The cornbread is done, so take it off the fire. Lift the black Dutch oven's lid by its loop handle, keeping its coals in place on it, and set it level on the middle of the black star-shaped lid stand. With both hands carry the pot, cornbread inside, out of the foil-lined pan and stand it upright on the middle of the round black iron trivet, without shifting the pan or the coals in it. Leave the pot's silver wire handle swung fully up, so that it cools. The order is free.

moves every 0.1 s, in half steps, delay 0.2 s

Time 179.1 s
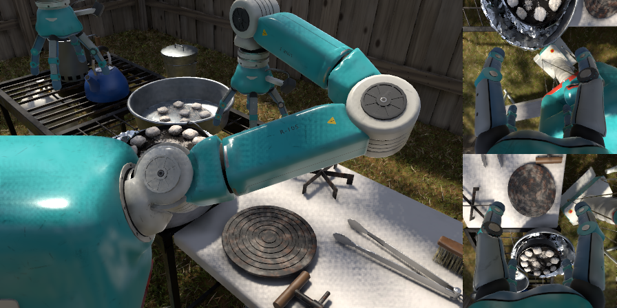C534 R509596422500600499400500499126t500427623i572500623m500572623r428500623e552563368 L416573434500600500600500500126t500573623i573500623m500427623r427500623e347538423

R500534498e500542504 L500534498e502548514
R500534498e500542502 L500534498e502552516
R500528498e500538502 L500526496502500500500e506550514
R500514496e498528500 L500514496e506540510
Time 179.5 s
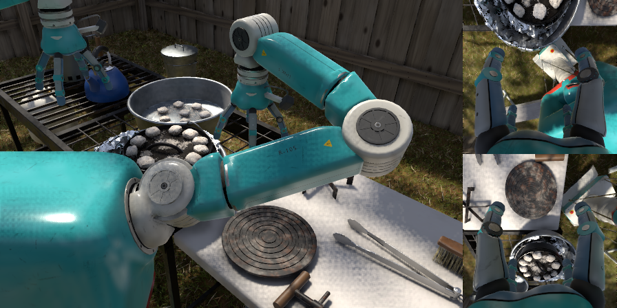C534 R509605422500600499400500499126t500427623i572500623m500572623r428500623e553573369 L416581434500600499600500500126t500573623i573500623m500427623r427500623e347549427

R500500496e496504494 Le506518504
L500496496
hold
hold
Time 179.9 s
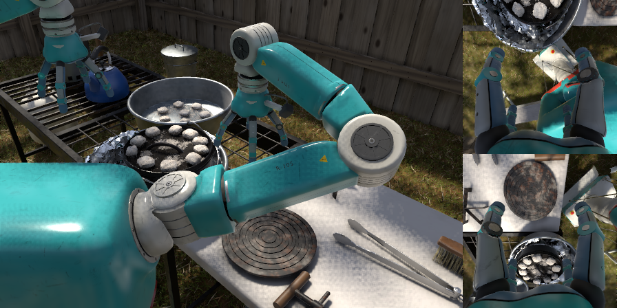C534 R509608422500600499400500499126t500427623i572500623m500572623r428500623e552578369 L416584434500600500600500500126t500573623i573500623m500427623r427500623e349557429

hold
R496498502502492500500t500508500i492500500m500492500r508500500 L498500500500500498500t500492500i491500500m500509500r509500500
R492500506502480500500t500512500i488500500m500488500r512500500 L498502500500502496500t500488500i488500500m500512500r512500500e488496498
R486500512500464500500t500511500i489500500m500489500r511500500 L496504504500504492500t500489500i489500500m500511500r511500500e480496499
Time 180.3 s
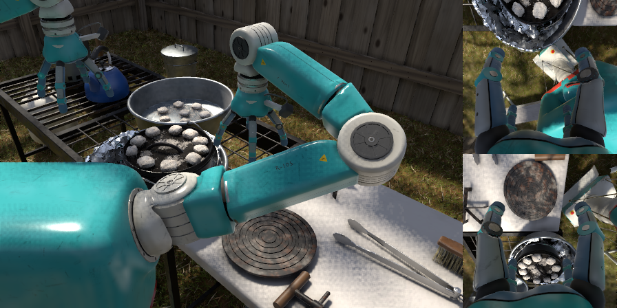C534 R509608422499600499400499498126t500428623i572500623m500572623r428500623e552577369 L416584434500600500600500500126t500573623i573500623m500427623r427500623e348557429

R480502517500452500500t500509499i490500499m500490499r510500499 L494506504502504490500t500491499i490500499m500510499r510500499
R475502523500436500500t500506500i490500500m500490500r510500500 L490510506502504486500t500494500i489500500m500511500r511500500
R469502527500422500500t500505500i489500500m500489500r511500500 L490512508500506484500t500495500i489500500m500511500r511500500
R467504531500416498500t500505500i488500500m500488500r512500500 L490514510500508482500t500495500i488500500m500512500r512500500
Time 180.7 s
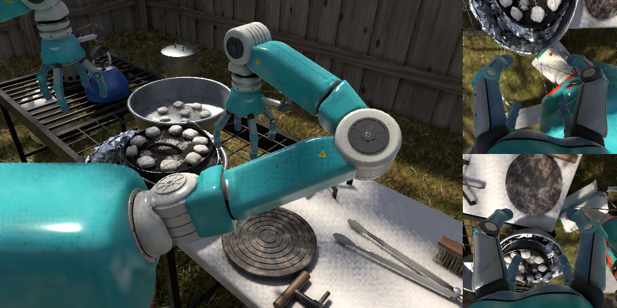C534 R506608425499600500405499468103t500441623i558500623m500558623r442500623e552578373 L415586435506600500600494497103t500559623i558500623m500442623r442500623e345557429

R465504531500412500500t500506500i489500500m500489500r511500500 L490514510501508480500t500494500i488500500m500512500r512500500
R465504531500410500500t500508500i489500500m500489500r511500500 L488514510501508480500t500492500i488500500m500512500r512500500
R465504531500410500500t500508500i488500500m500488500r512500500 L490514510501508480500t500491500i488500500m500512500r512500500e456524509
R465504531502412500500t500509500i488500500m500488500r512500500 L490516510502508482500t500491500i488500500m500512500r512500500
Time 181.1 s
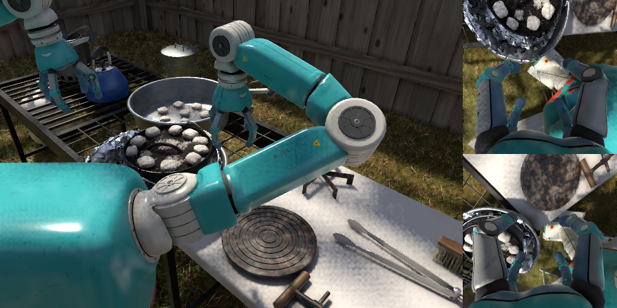C534 R498609432500600499444499417084t500448623i545500623m500545623r455500623e550580386 L413589437520598500598480491083t500552623i545500623m500455623r455500623e336562432

R465504531502410500500t500508500i488500500m500488500r512500500e481512554 L488516510502508482500t500492500i488500500m500512500r512500500
R465504533500410500500t500511500i493500500m500493500r507500500e479506551 L488516510501506480500t500489500i495500500m500505500r505500500e460542513
R465502533500410500500t500512500i494500500m500494500r506500500e477500547 L490514508501506480500t500488500i494500500m500506500r506500500e462544511
R465502531500410500500t500512500i496500500m500496500r504500500e477494539 L490514510503506480500t500488500
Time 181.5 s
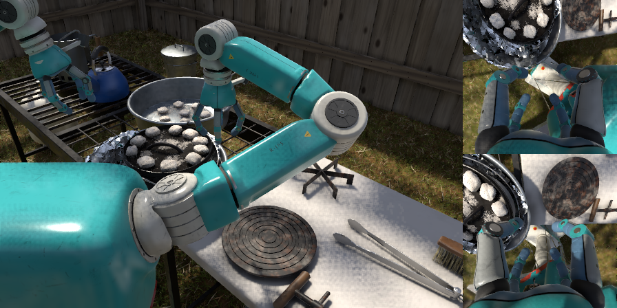C534 R490611439500600500508500400061t500458623i532500624m500532624r468500624e547583399 L412593440534594499593466486060t500542623i531500623m500469623r469500623e327568434

R465504529500410500500t500504499i492500498m500492498r508500498e475492537 L490514508504508482500t500497499i493500498m500507498r507500498
R465504531502410500500t500513495i477500491m500477491r523500491e475492535 L488516508504508482500t500487495i477500491m500523491r523500491
R467504533502410500500t500504499i495500498m500495498r505500498e471494537 L490516510503506480500t500497499i497500499m500503499r503500499
R465502531500410500500t500513496i486500494m500486494r514500494e473496535 L490514510503506480500t500488497i487500495m500513495r513500495
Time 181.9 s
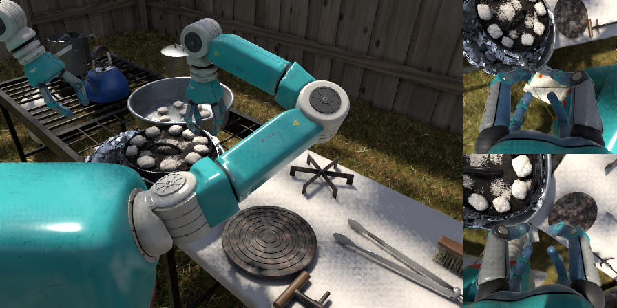C534 R483612446500600499568500427042t500470623i526500623m500525623r474500623e541582408 L410597442547588499586453480043t500531623i526500623m500474623r474500623e318576436

R465502531500410500500t500498502i512500504m500512504r488500504e469498537 L488516510504506482500t500502503i511500504m500489504r489500504
R465502531500410500500t500497502e473496531 L488514508504506482500
R467504529500410500500e469494531 L490516508503506480500
R465504531502410500500i506500502m500506502r494500502e469498531 L490516510505506480500
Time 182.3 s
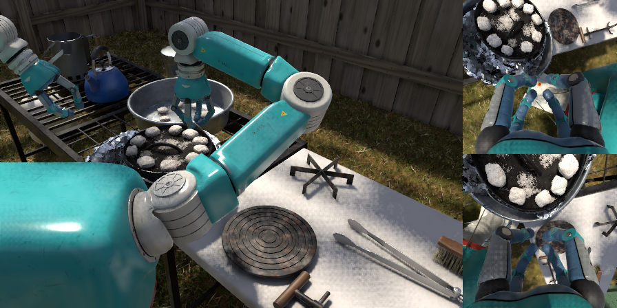C534 R475613454500600499599500486026t500478621i518500620m500518620r482500620e535581416 L408600445560580499577442475028t500523622i518500620m500482620r482500620e310584435

R465504531502410500500e467494529 L490516510506506482500t500501500
R467502531500410498500e467498529 L490514508506506482500
R467502531500410498500e465504531 L490516508505506480500
R465504531500410500500e465498527 L490516510505506480500
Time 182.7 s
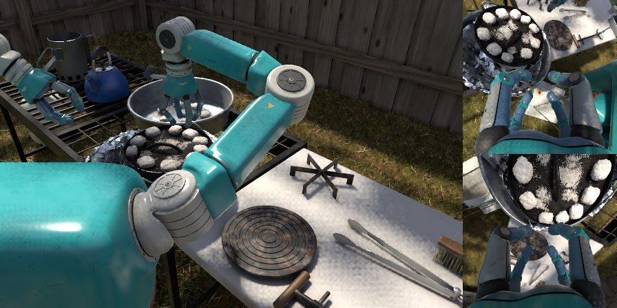C534 R467615461500600500586500551039t500474623i527500623m500527623r473500623e528580423 L406604447571571499567432469039t500526623i526500623m500474623r474500623e303593434

R465504531500410500500e467502525 L490516510506506482500
R465502531500410500500e463510529 L490514508506504482500
R467504531500410500500e463498523 L490516508505504480500
R467504529500412500500e464490517 L490516508506504482500
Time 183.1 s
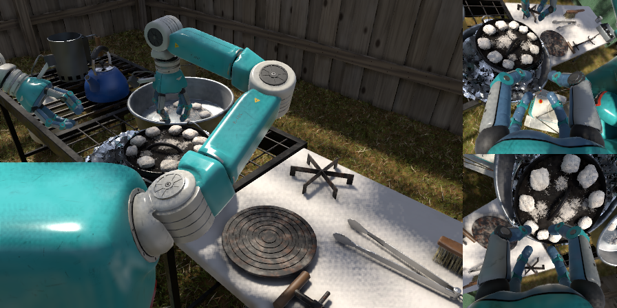C534 R459616468500600500534500594040t500474623i527500623m500527623r473500623e520580429 L404607450580559498555425463039t500527623i526500623m500474623r474500623e297603431

R469506527502416498500 L490514508506504482500
R475514525502430498500 L492512508504504484500
R478522519500444500500 L494510506504502488500
R484528512500460500500 L496506504504502492500
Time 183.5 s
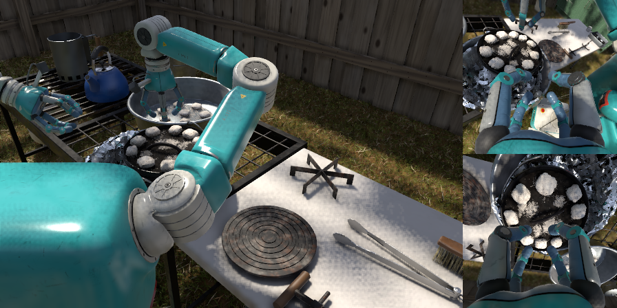C534 R452618474500600501472500596040t500474623i527500623m500527623r473500623e511580434 L402611452588547498542419459039t500527623i526500623m500474623r474500623e293612428

R490534506500474500500
R496542502500486500500 L500500500500500498500
R500546500
R500540500 L500498498
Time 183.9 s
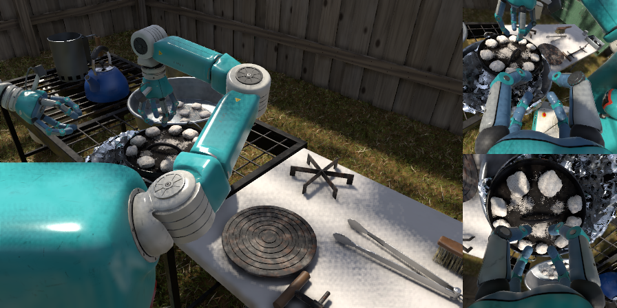C534 R449625477500600500447500585040t500474623i527500623m500527623r473500623e508585437 L401612453590543498538418457039t500527623i526500623m500474623r474500623e292617426

R500530498
R500520498
R500512498
R500504498
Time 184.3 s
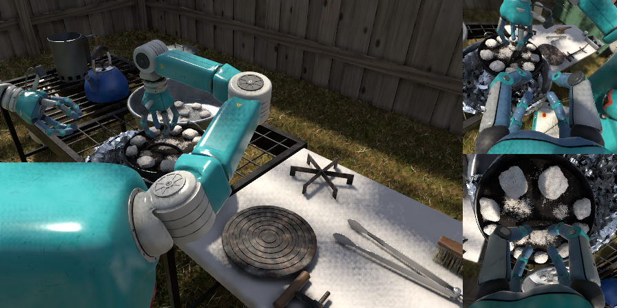C534 R449634477500600500446500584040t500474623i527500623m500527623r473500623e509589437 L401612453591542498538418457039t500527623i526500623m500474623r474500623e292617426

hold
hold
hold
hold
R500494498 L500494496
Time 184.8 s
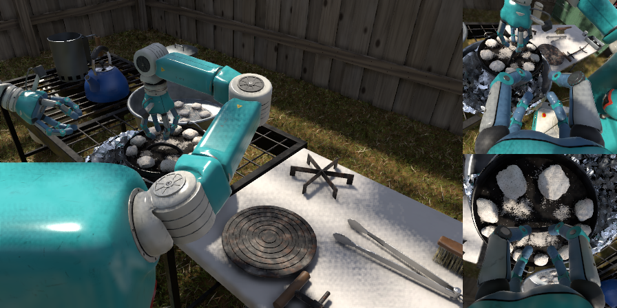C534 R449635477500600500446500584040t500474623i527500623m500527623r473500623e509590437 L401612453590542498538418457039t500527623i526500623m500474623r474500623e292617426

hold
hold
hold
R500498498
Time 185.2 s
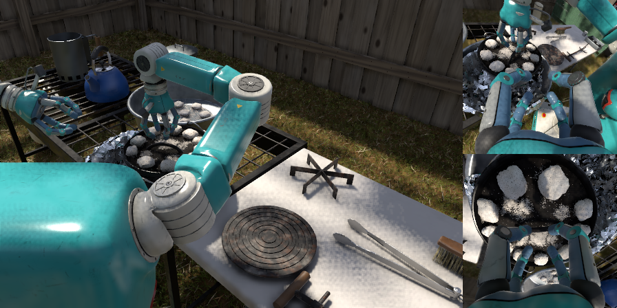C534 R449635477500600500447500584040t500474623i527500623m500527623r473500623e509590437 L401612453590542498538418457039t500527623i526500623m500474623r474500623e292617426

R500502498
R502506498
R502508498
R500508500
R500508500
R500510500
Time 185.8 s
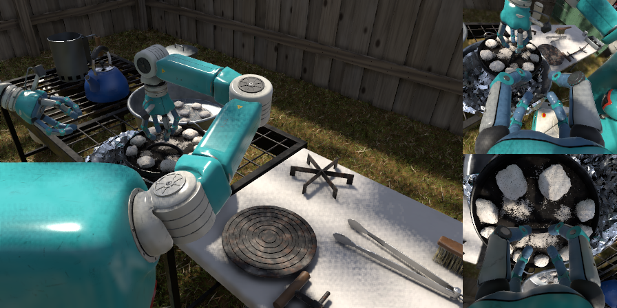C534 R449636477500600500446500584040t500474623i527500623m500527623r473500623e510591437 L401612453590543498538418457039t500527623i526500623m500474623r474500623e292617426

R500510500
R500508500
R502508500
R502508498
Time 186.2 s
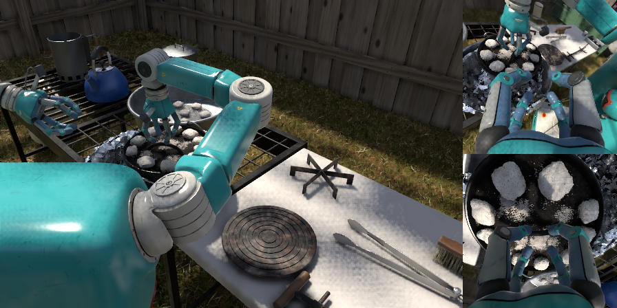C534 R449639477500600500447500585040t500474623i527500623m500527623r473500623e510592437 L401612453590543498538418457039t500527623i526500623m500474623r474500623e292617426

R500508498
R500508498
R500508498
R500508498
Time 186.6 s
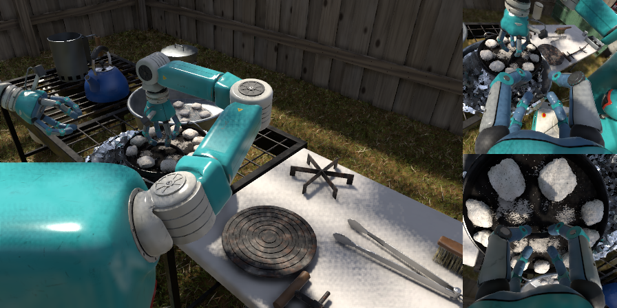C534 R450641477500600500447500585040t500474623i527500623m500527623r473500623e510593438 L401612453590543498538418457039t500527623i526500623m500474623r474500623e292617426

R500508500
R500508500
R500508498
R500510498
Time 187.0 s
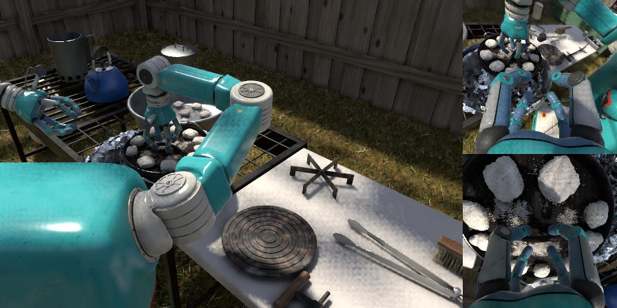C534 R450644477500600500447500585040t500474623i527500623m500527623r473500623e510595438 L401612453590543498538418457039t500527623i526500623m500474623r474500623e292617426

R500510498
R500508498
R500508498
R500508498
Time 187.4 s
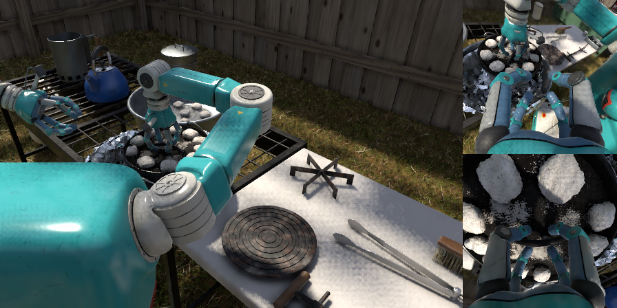C534 R450646478500600500447500585040t500474623i527500623m500527623r473500623e510596438 L401612453590543498538418457039t500527623i526500623m500474623r474500623e292617426

R500508498
R500496498
hold
hold
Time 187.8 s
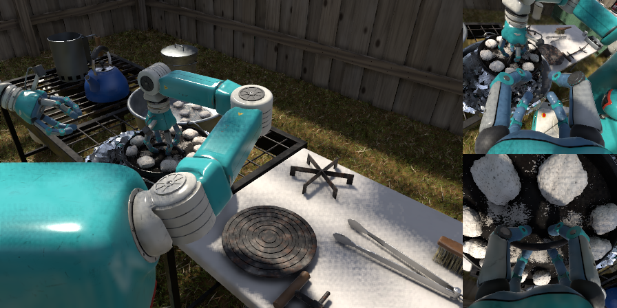C534 R449648477500600501447499585040t500474623i526500623m500527623r473500623e511597438 L401612453590542498538418457039t500527623i526500623m500474623r474500623e292617426

hold
hold
R500498500
hold
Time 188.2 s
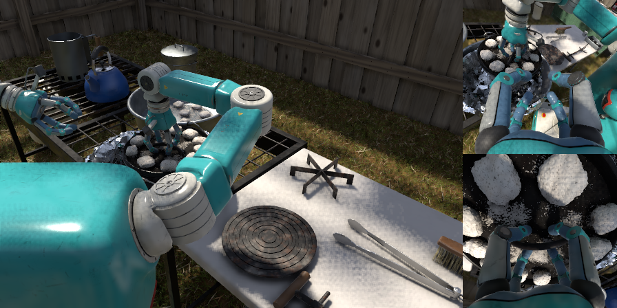C534 R450648477500600500447500585040t500474623i527500623m500527623r473500623e511597438 L401612453590542498538418457039t500527623i526500623m500474623r474500623e292617426

R500494498
R500492498
hold
hold
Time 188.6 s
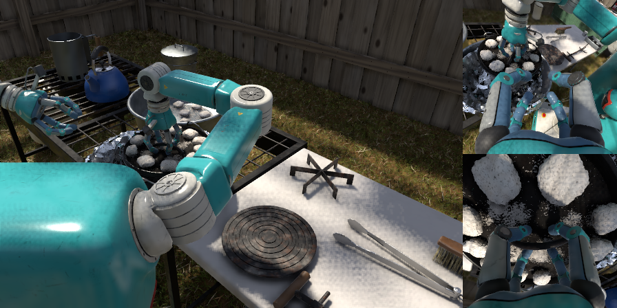C534 R450648477500600500447500585040t500474623i527500623m500527623r473500623e510597438 L401612453590542498538418457039t500527623i526500623m500474623r474500623e292617426

hold
hold
Rt500514500i514500500m500492501r508500501
Rt500519497i515500501m500485496r515500496
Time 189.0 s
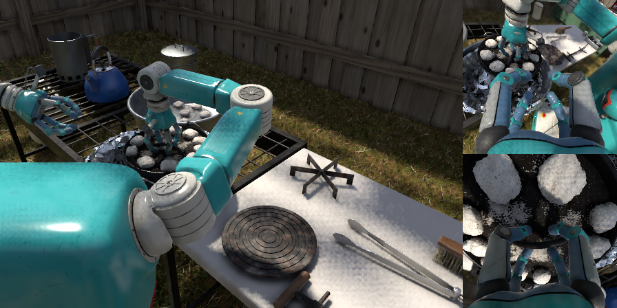C534 R450647477500600500447500585040t500474623i527500623m500527623r473500623e510596438 L401612453590542498538418457039t500527623i526500623m500474623r474500623e292617426

Rt500525490i515500501m500482493r518500493
Rt500526485i515500500m500482492r518500492
Rt500525482i510500499m500484490r516500490
Rt500523481i510500498m500485489r515500489
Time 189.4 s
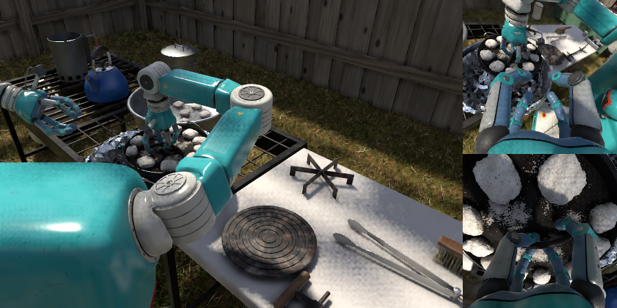C534 R450647477500600500447500585007t500492620i541500624m500512619r488500619e510596438 L401612453590543498538418457039t500527623i526500623m500474623r474500623e292617426

Rt500523480i513500498m500485489r515500489
Rt500523478i515500498m500485489r515500489
Rt500523477i516500499m500485489r515500489
Ri509500500
